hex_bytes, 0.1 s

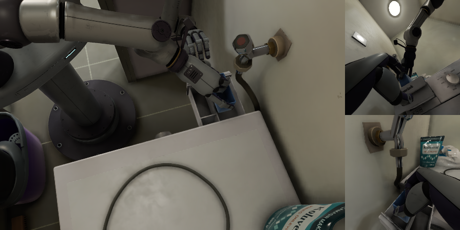R 134 659 355, 60 77 23, 53 -16 -83, 1, tips 13 11 139, 22 31 83, 5 27 83, -18 119 134. L 62 729 459, 21 12 -97, -2 99 12, 69, tips 17 -9 136, 26 -94 138, 5 -95 138, -16 -95 134. Camera 1538, -2 93 36, 100 2 0

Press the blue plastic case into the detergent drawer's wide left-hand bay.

7F881784E800800800FFF80080080080080080080080080080080080080080080080080080057F800800800800800800800800800800800800
